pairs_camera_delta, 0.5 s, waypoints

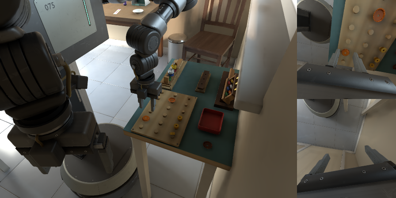R -133 124 347, 5 75 66, 100 -3 -4, 110. L -5 30 763, 5 75 66, 91 24 -34, 41. Camera 588, -5 -75 -66

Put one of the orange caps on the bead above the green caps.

R: position x=+0 y=+0 z=+0 | L: position x=-7 y=+25 z=-2 grip=+3
